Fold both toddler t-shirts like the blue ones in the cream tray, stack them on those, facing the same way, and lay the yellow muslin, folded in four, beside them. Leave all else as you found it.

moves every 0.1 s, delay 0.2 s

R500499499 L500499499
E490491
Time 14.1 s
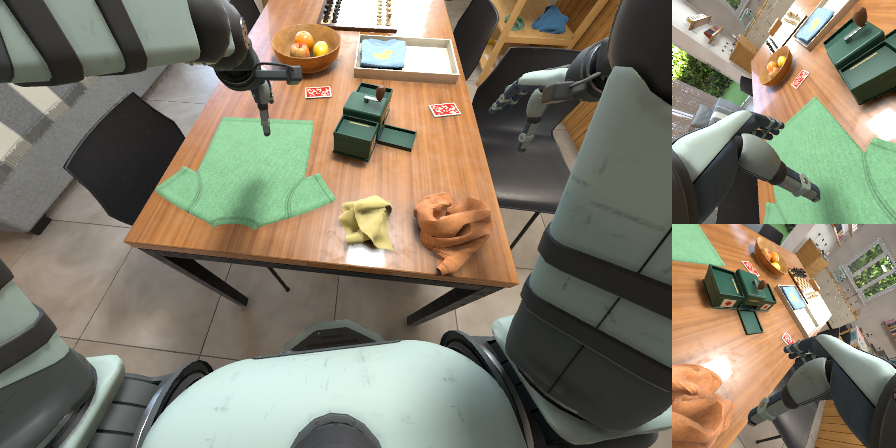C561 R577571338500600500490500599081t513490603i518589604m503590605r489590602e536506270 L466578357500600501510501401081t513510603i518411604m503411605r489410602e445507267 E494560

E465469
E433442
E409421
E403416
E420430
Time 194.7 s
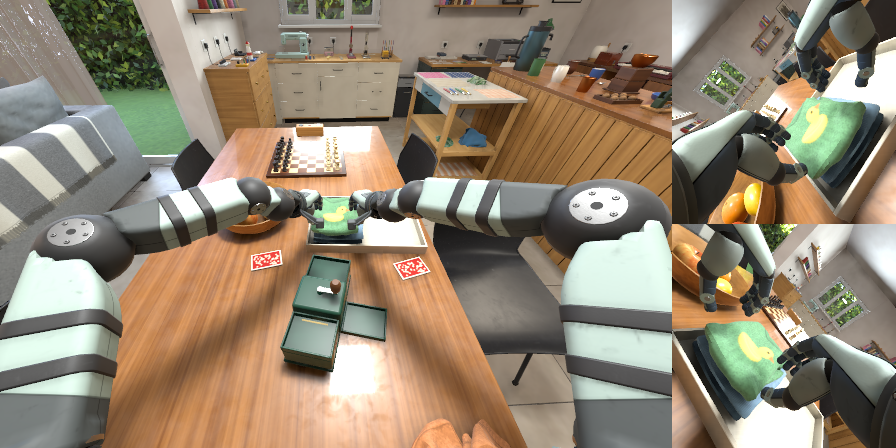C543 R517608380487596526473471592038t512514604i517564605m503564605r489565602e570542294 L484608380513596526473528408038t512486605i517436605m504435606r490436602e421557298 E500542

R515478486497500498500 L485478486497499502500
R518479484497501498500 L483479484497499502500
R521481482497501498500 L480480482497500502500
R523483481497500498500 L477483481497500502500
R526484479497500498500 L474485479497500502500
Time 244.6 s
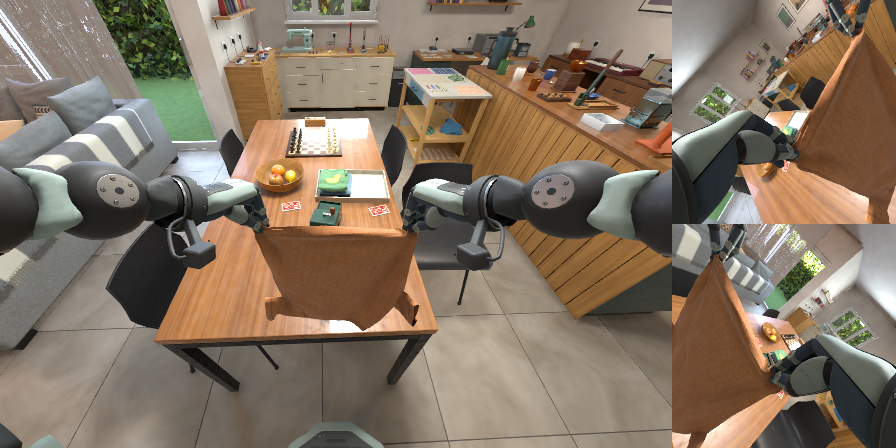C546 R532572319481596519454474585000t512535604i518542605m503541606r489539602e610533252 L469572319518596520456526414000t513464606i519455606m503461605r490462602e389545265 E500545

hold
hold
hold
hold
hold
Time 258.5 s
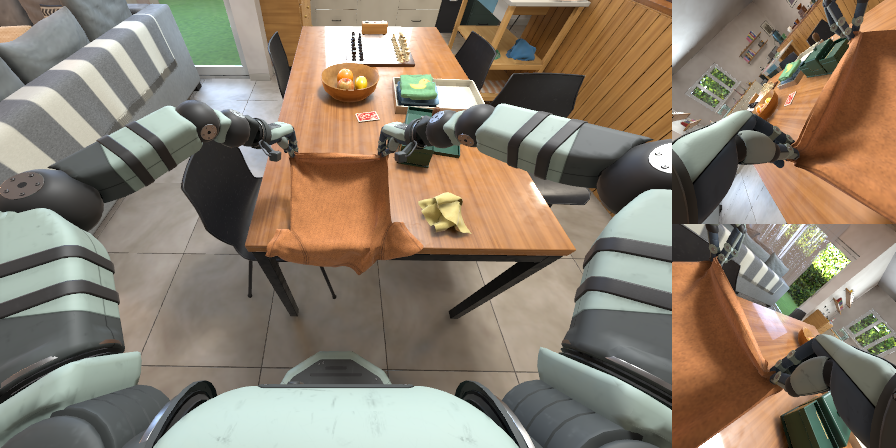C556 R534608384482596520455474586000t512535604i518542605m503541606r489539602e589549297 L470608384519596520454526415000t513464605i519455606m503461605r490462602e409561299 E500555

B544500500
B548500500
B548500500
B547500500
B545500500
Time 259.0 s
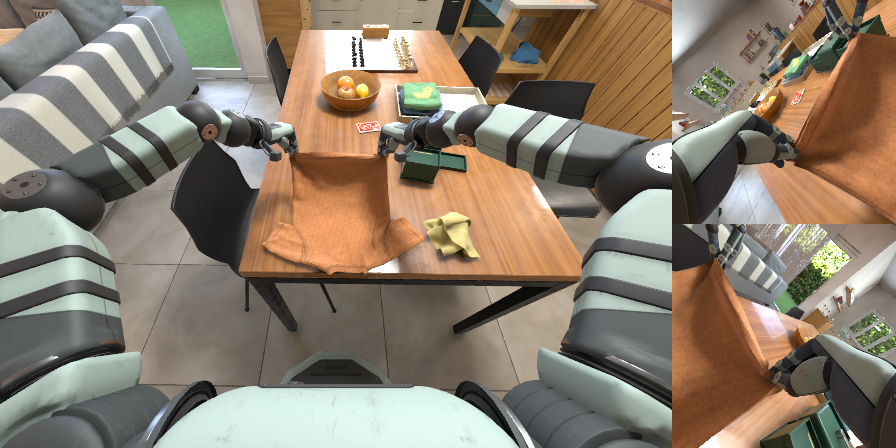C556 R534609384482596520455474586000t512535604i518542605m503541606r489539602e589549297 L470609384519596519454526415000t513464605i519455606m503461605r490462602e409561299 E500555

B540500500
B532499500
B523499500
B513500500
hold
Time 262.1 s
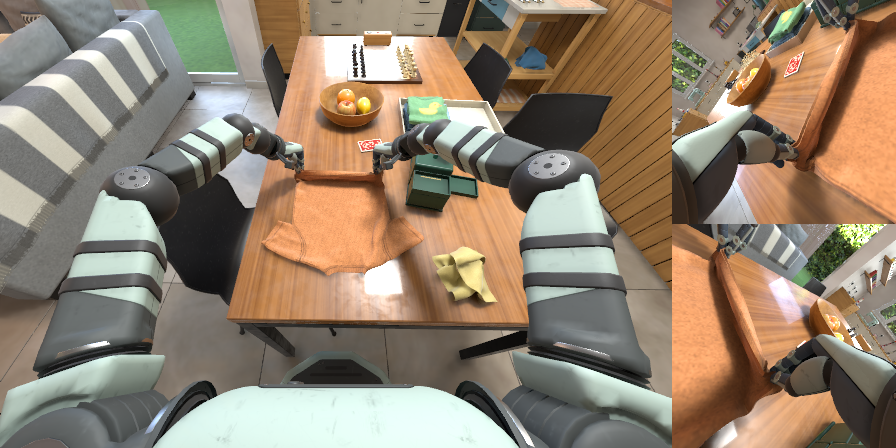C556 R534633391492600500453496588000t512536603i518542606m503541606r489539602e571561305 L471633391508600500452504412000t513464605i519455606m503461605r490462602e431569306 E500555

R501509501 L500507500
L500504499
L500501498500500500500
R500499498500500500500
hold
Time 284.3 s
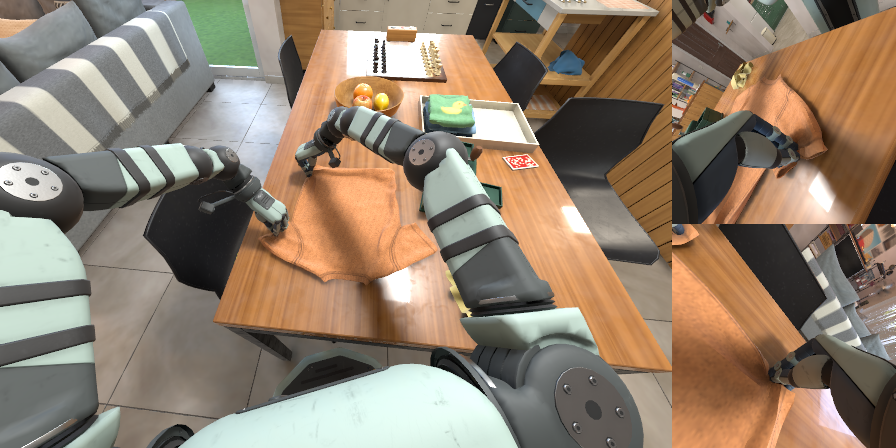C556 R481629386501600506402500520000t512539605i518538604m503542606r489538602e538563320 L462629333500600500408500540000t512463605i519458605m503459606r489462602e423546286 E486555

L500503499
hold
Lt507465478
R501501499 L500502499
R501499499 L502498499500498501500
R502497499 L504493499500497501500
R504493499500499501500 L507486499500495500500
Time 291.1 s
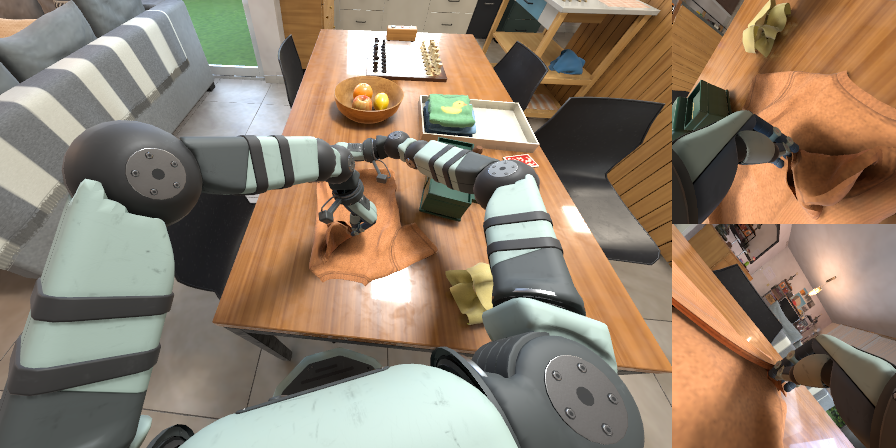C556 R499626386448585512416447511000t511542604i518538604m502543607r489538602e572575318 L512625330475597501403475505000t510455602i518460605m502457607r489462602e457538286 E486555

R507499498 L504500498500499496500
R505499499 L503500498500499497500
R504499499 L502500498500499498500
hold
L500499499500500499500
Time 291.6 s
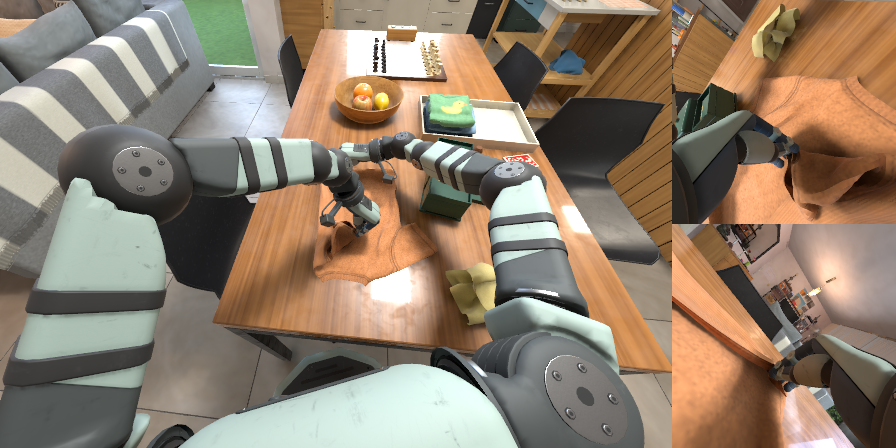C556 R503626386448585512416447511000t511542604i518538604m502543607r489538602e574576317 L515625329482598501402482503000t510454602i519460605m502457607r489462602e454540287 E486555

hold
hold
hold
hold
Lt507472481
hold
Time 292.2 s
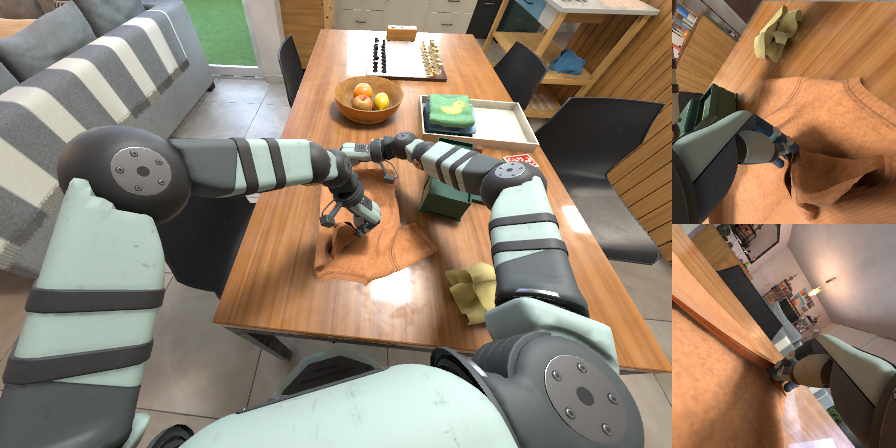C556 R503626386448585512416447511000t511542604i518538604m502543607r489538602e574576317 L515625329483598500402483503000t510454602i519460605m502457608r489462602e454540287 E486555

hold
Rt507534478 L499498498m503515492
R500498498t505526485i498487493m502490493r500504500 L499498498501500499500t506481488i497515492m502510493r500496500
R500497498500500499500t503505496i499503499m501505498r500509501 L499497499t504504500i499499499m501497497r499485502
R501497498t502481501i501520503m502515499r499517501 L499497499500500498500t503525503i500483501m502486498r498479500
R500497498500500499500t502476501i500521501m502516499r500519500 L500497499i501479501m503484498r500482500
R500497499499500499500t503471502i501518501m502515499r501512499 L500498498500500499500t505531504i499478500m503485499r501492499
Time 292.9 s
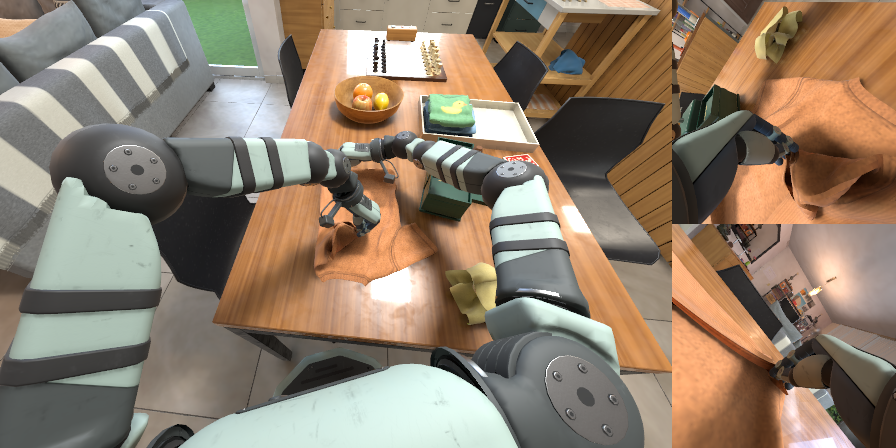C556 R503626386449585512415448511000t511543602i518543604m501549606r489547603e574575317 L515624329484599501401484503000t510453600i518458604m501451606r488450604e453539287 E486555

R500497499499500498500t501483500i499509499m501508499r501508499 L500497498500500499500t502521501i498487499m501492499r501495499
R500497498t500493500m501503500 L499497499500500498500t500509500i499496500m500497500
Rt499499500m500499500 Lt499502500i500500501m500501500
Lt499498500
R500499499t500501500m500499500 Li500502500
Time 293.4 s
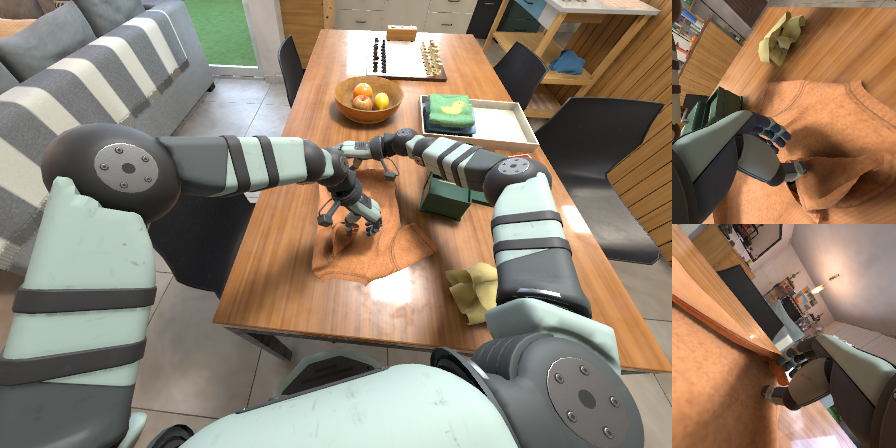C556 R504625386451586511414450511032t513516604i517561605m503562605r490561602e574573317 L515623329486599501401486503033t513484604i518438606m503438605r489439602e451539287 E486555

hold
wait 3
R507497498500501496500 L503496498500499499500
R514495498500502493500 L506493498500498497500
R519490498500502490500 L506489498500497495500
R521486497498503487500 L503485499500496494500
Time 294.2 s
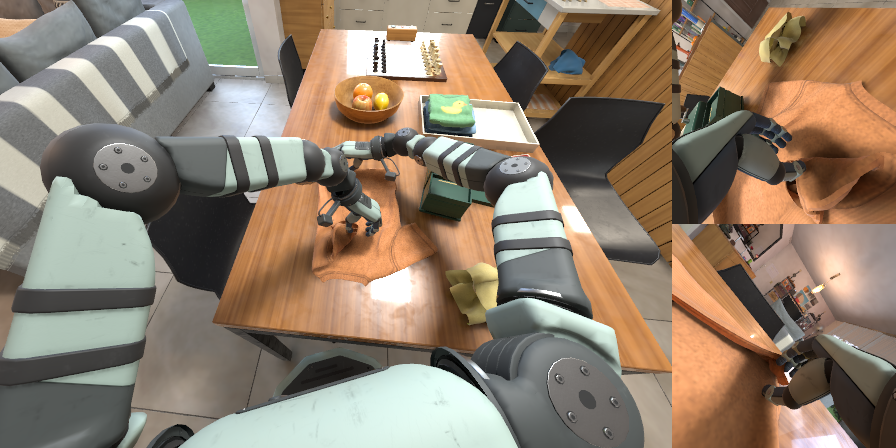C556 R506625385454588512413453512031t513517604i517561605m503561605r490561602e576570316 L516623329488599500401487502031t513482604i518439605m504439605r489439602e451539287 E486555

R520478497497503486500 L497477501500495494500
R518472497496502487500 L490471502500494495500
R516469496495501489500 L485469502500493496500
R513469496495501490500 L482471504501492497500
R509475495496500491500 L480478505501492498500
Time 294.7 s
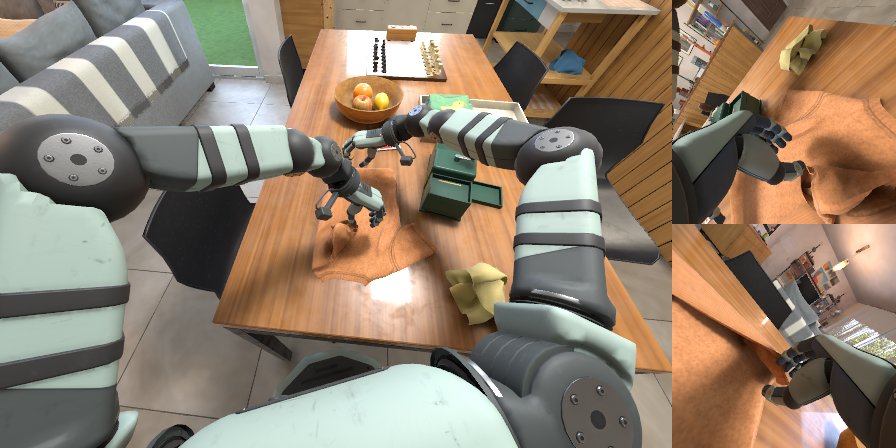C556 R518613384476597507405475518031t513517604i517561605m503561605r490561602e577553313 L514610330498600500400498491031t513482604i518439605m504439605r489439602e443534284 E486555

R506483494497500493500 L480486505500493499500
R504488493498500494500 L479491506500493500500
R503489492499499495500 L478494506500493500500
R502490492500499495500 L476494505500494500500
R502491491500499495500 L474494506500494500500e483501496
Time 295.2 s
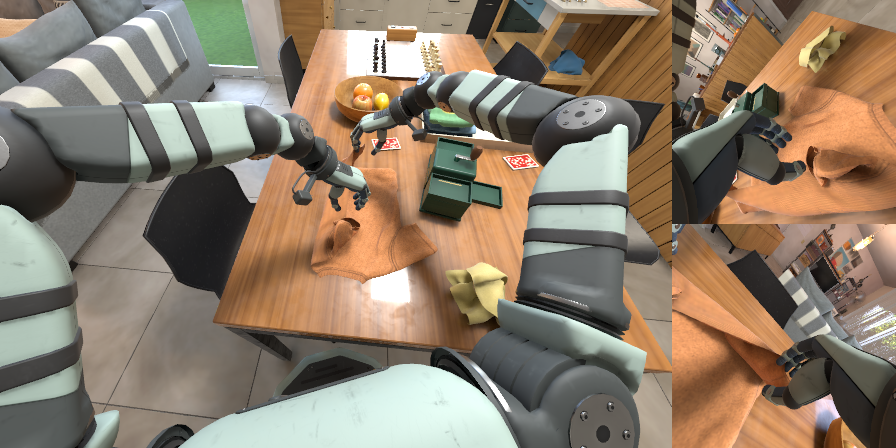C556 R522605382488599502403487519031t513517604i517561605m503561605r490561602e575544311 L505603333500600500402500479031t513482604i518439605m504439605r489439602e434530279 E486555

R502492491499499495500 L472495507500494500500
R502492491499499496500 L470496507500494500500
R502494490499498496500 L469496507500494500500
R502494489500497497500e500496498 L468497508500494500500
R502494489500497497500 L466497508500494500500
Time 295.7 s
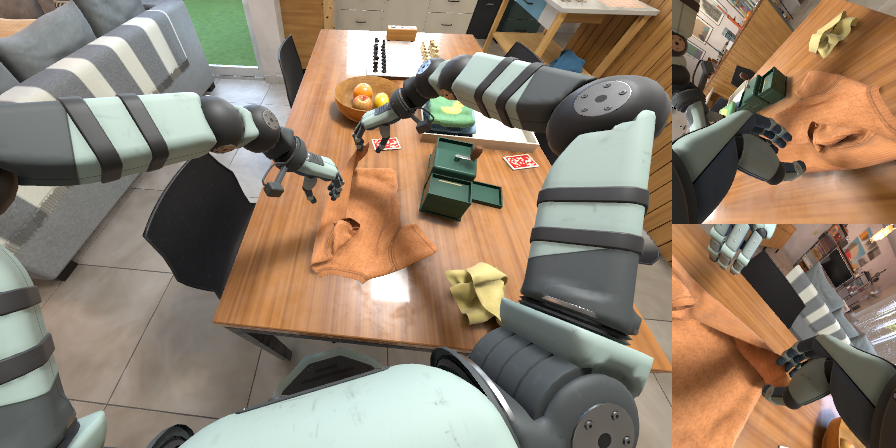C556 R524600378496600501402495518031t513517604i517561605m503561605r490561602e574538308 L490600337500600500405500468031t513482604i518439605m504439605r489439602e425529276 E486555

R502496489500497498500 L464497509500494500500
R501497489500497498500 L465498509500495500500
R501497490500497499500 L469499507500495500500
R500498491 L475499506500496500500
R500499493500498500500 L482499504501498500500
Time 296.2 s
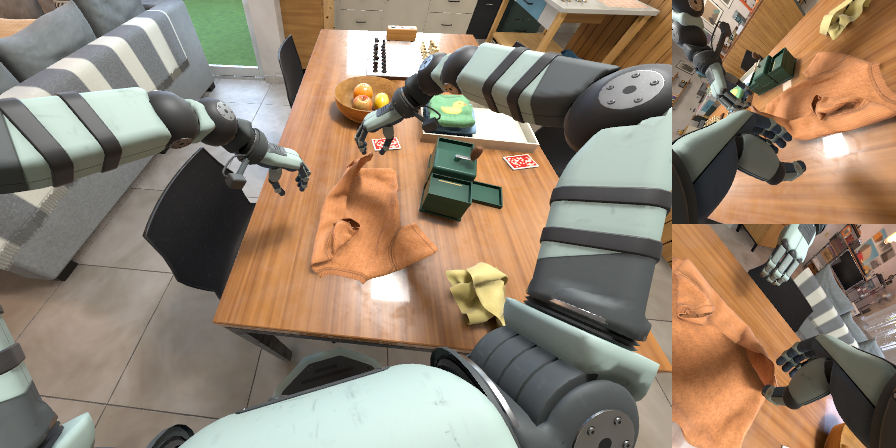C556 R525598373500600501401500512031t513517604i517561605m503561605r490561602e576535306 L472600342500600500409500458031t513482604i518439605m504439605r489439602e417530273 E486555

L490500502
L496499500
hold
hold
L500499498500499500500
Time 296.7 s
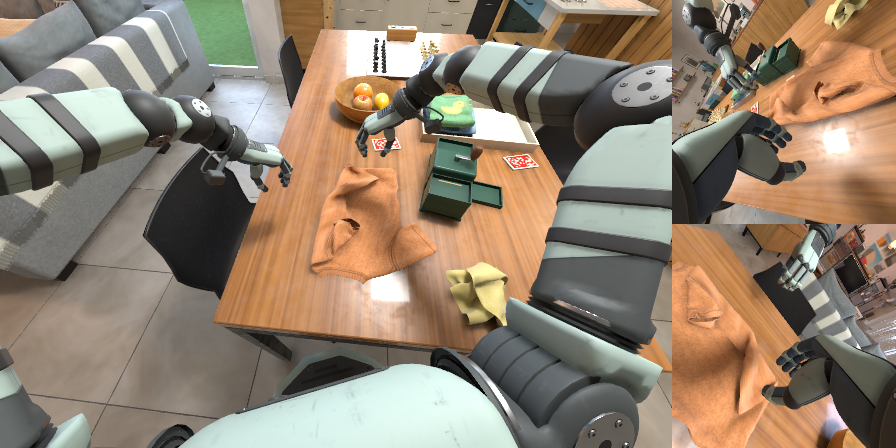C556 R525598371500600501400500510031t513517604i517561605m503561605r490561602e576535305 L466599344500600500410500456031t513482604i518439605m504439605r489439602e415530272 E486555

hold
L500500499500500500500
L500500499
R500499499500502500500t500497500i500503500m500503500r500504500 L501500499500501500500t500497500i500504500m500503500r500503500
R501499500500505500500 L503499498500503500500t500494500i500507500m500507500r500507500
R501499501500508500500r500503500 L505500497500505500500t500491500i500510500m500510500r500510500
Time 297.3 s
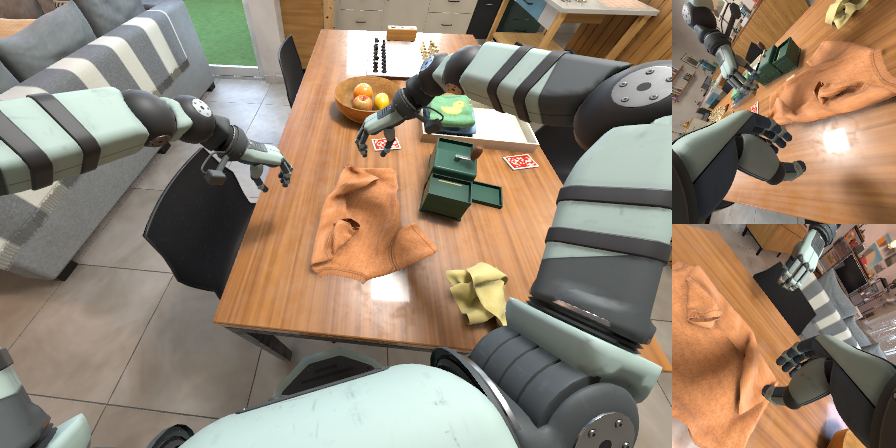C556 R525598371500600500401500511032t513517604i517562605m503562605r490562602e577535305 L466599344500600500410500456030t513482604i518440605m504439605r489439602e415530272 E486555

R501500502500512500500 L507500497500506500500t500490500i500506500m500505500r500505500
R501501503500514500500 L509501497500507500500t500497500i500506500m500505500r500505500
R501502503500515500500 L509502496500508500500t500497500m500504500r500503500
R500503503500515500500 L509503496500508500500t500498499i500503499m500502499
R500503502500515500500 L508503496500508500500t501487496i499508497m500504498
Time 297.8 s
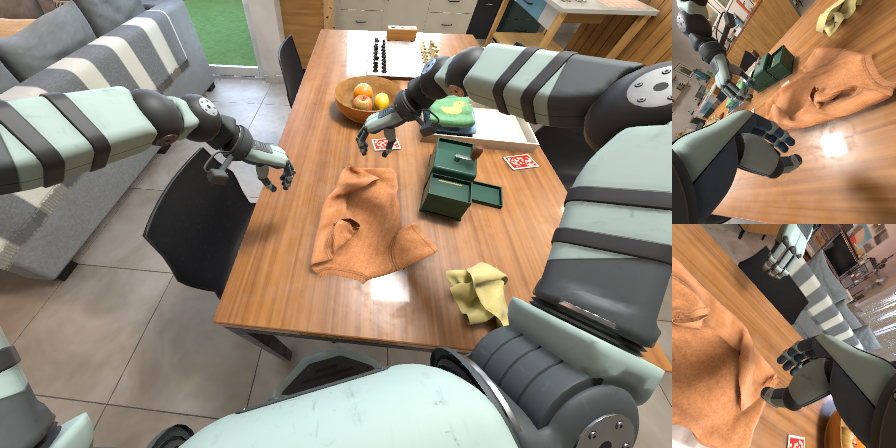C556 R526599373500600500405500532037t513514604i517564605m503564605r490565602e579534303 L470600343500600500406500467011t513473604i518450606m504449605r489449602e418531274 E486555

R501504502500515500500 L509504497500508500500t500499500i499500500m500501500
R501504502500514500500 L509504496500508500500t500497499i500502499m500501500
R500505503500514499500 L509505496500508500500t501492497i500505498m500503499
R500506502500515499500 L508505496500508499500t500503501i501499500m500499500
R500506502500515500500e501504502 L508506496500508499500t500497499i500501500m500501500
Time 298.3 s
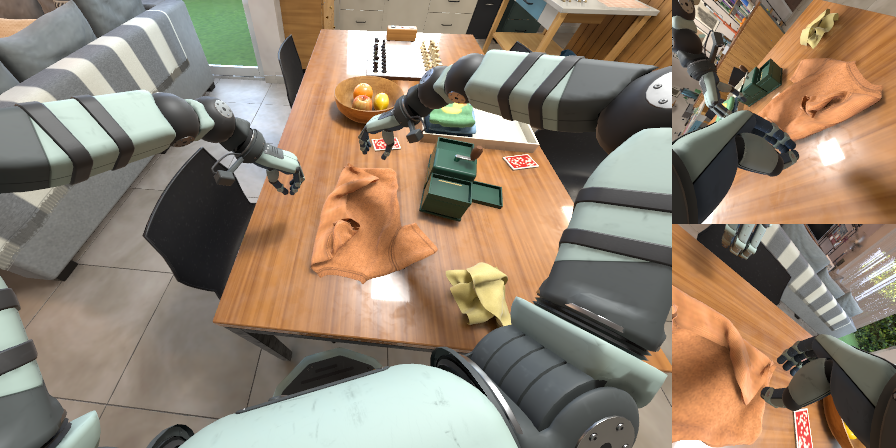C556 R526602375500600500417500556037t513514604i517564605m503564605r490565602e580534302 L475603342499600500402499481000t513466602i517455604m504452604r489450602e421532277 E486555

R500507502501514500500 L508507495500508500500t500498499i500501500
R500508502500514500500 L509507496500508500500t501491497i500505499m500503500
R501508502500515500500 L509507496500508500500t500505502i500496501m500498501
R500508502500515500500 L508508495500508500500m500498501
R500508502500514500500 L508508495500508500500i500496501
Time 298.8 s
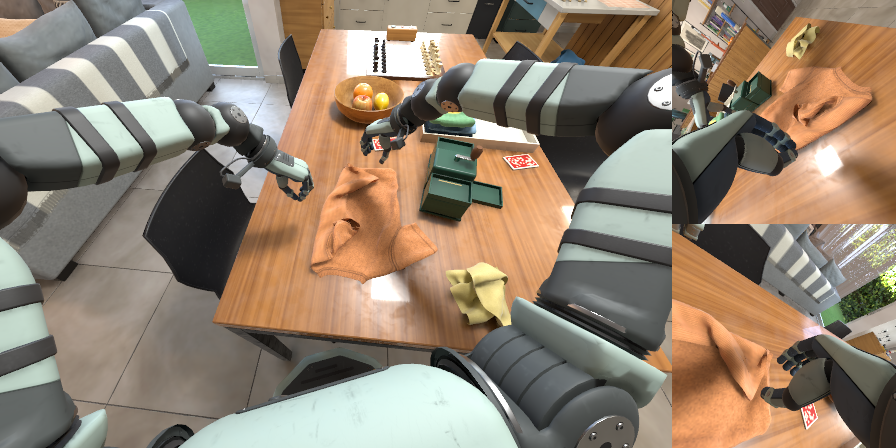C556 R527606376500600500436500577037t513514604i517564605m503564605r490565602e581535303 L480606340500600499400500496000t513464602i518455604m504453605r489450602e425535280 E486555

R499508502500514500500 L509508496500508500500
R499508501500515500500 L509508496500508500500
R500509501501515500500 L508509495500508499500
R500510502501514499500 L508509495500509499500
R499512501500514499500 L508511495501509500500
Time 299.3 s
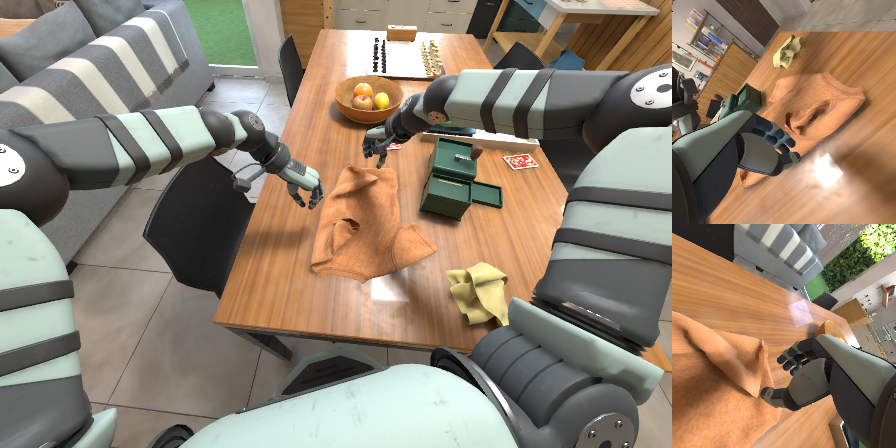C556 R527610378500600499457500590037t513514604i517564605m503564605r490565602e578535304 L484611338499600499400499510006t513470604i518451605m504451605r489450602e429538283 E486555

R500513501500515500500 L509514495501508500500
R500514501500514500500 L508516495500508500500
R500514501500513500500 L507516495500508500500
R499512501500511500500 L506513496500506500500
R499509500500508500500 L505510497500504500500
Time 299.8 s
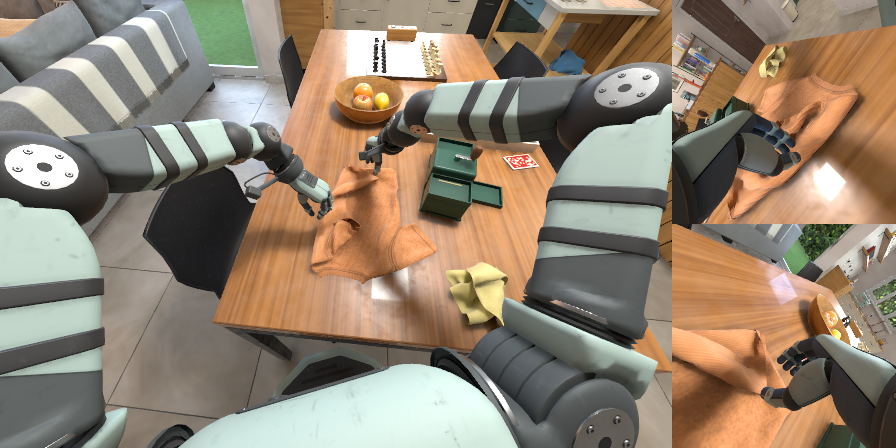C556 R527619379500600500484500599037t513514604i517564605m503564605r490565602e571537308 L489619336500600500404500527006t513470604i518451605m504451605r489450602e434542287 E486555

R499505500500505500500 L502506498500503500500
R500502499
L500500498
hold
hold
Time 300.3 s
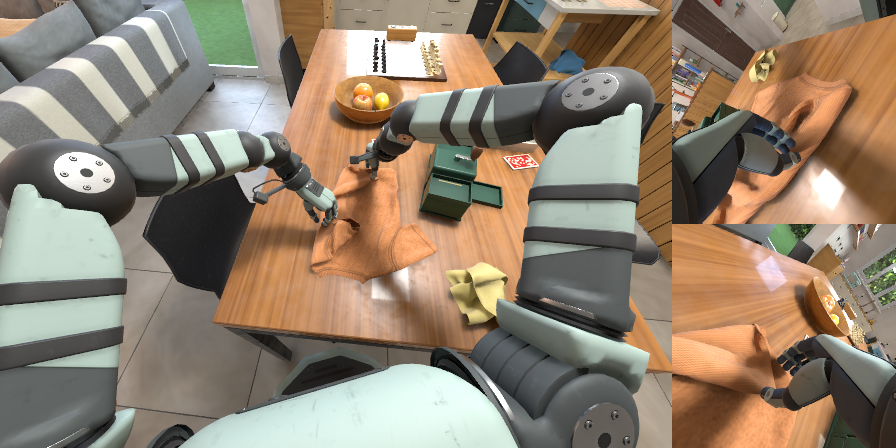C556 R527622380500600499492500600037t513514604i517564605m503564605r490565602e569538309 L491622336500600500405500531006t513470604i518451605m504451605r489450602e436544288 E486555

R499501499 L499500499
R499504499 L500502498
R499507498 L500504498
R499509498 L501506498
R499509498 L501506498
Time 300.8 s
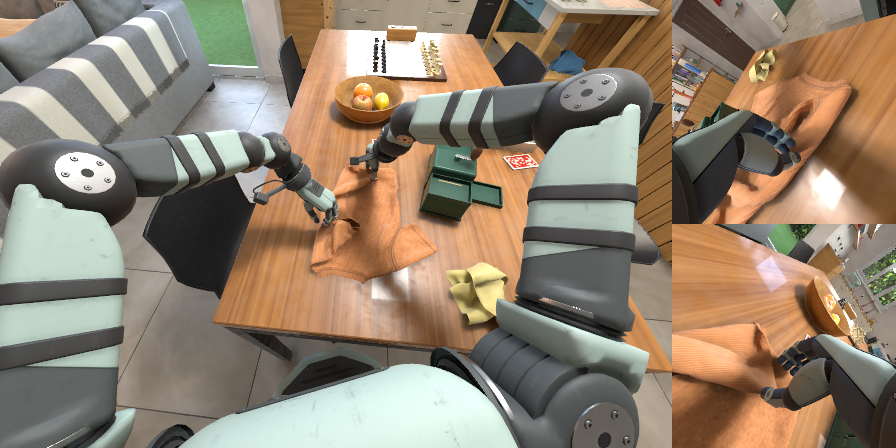C556 R527623380500600500492500600037t513514604i517564605m503564605r490565602e569539310 L491623336500600500405500531006t513470604i518451605m504451605r489450602e436545289 E486555

R499508498 L500504498501500499500
R499506498501500500500 L500503498
R500504498 L500502498
hold
R500500499
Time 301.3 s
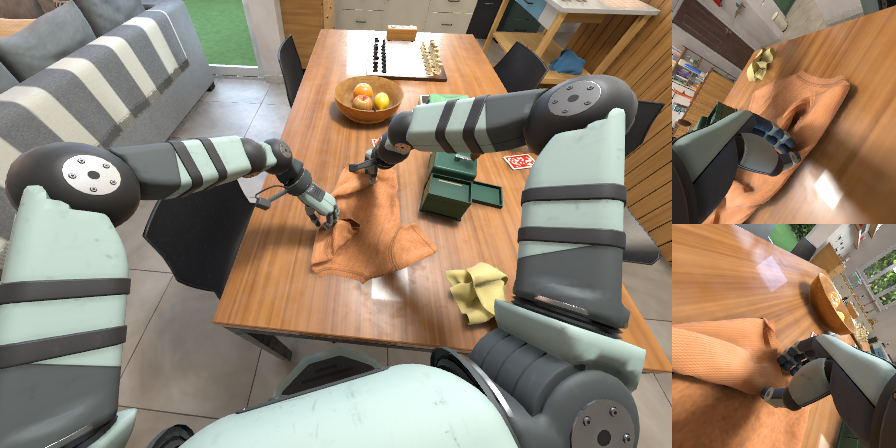C556 R527627379500600500492500600037t513514604i517564605m503564605r490565602e569541311 L492626335500600500405500531006t513470604i518451605m504451605r489450602e436546289 E486555

hold
R499499499
hold
Rt500502500i500499500m500498500r500498500
Rt500505500i500496500m500495500r500495500
hold
Ri500496500m500495500r500495500
Rt500503500i500496500m500495500r500495500
